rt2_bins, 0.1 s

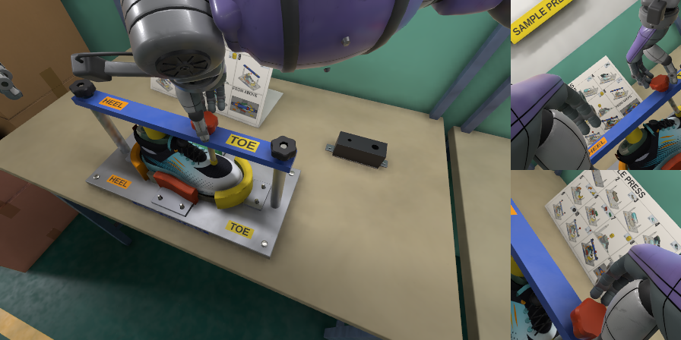R 460 85 223, 1 0 -100, 100 9 1, 52, tips 15 13 124, 21 80 126, 4 80 126, -13 80 122. L 370 310 317, 28 -19 -94, -77 54 -34, 55, tips 15 -12 125, 21 -82 126, 4 -82 125, -13 -82 122. Base. Head 0 54. Camera 162 0 495, 58 0 -81, 0 -100 0

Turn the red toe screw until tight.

0 128 128 128 128 127 166 118 128 128 128 128 128 128 128 128 128 128 128 128 128 128 128 128 128 128 110 128 128 128 128 128 128 128 128 128 128 128 128 128 128 128 128 128
